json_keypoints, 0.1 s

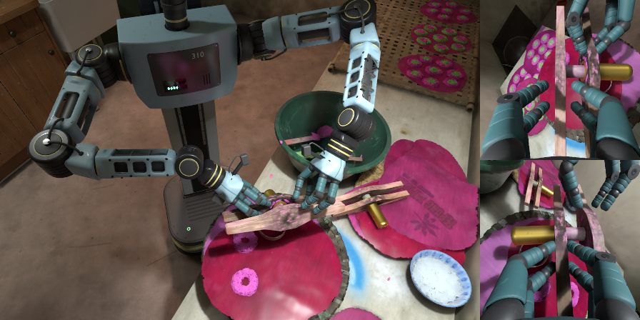R 505 102 225, 43 70 -58, 83 -5 56, 10, tips 19 -11 130, 19 15 131, -19 16 131, -19 -11 130. L 549 205 266, 39 -61 -69, -87 1 -49, 32, tips 19 24 131, 19 -24 131, -19 -24 131, -19 25 131. Camera 879 -62 917, -60 18 -78, 29 96 -1
{"right": {"points": [453.8, 18.2, 294.6, 492.6, 102.4, 217.0, 517.6, 101.0, 233.9], "thumb": [18.5, -11.5, 129.6], "index": [18.6, 15.0, 130.7], "middle": [-18.6, 15.6, 130.9], "ring": [-18.6, -10.9, 130.1]}, "left": {"points": [502.4, 278.5, 349.1, 526.0, 205.2, 253.4, 571.3, 204.8, 279.0], "thumb": [18.6, 24.4, 130.9], "index": [18.6, -23.9, 131.4], "middle": [-18.6, -23.9, 131.4], "ring": [-18.6, 25.1, 131.3]}}

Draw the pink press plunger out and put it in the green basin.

{"right": {"points": [453.4, 17.4, 295.1, 496.6, 101.8, 220.9, 513.2, 100.8, 232.1], "thumb": [18.5, 23.6, 103.6], "index": [18.6, -36.0, 77.7], "middle": [-18.6, -35.4, 79.9], "ring": [-18.6, 36.1, 83.0]}, "left": {"points": [508.5, 268.6, 336.9, 536.7, 195.1, 243.9, 573.4, 195.0, 264.7], "thumb": [18.6, 19.4, 130.9], "index": [18.6, -17.9, 131.4], "middle": [-18.6, -17.9, 131.4], "ring": [-18.6, 19.2, 131.3]}}
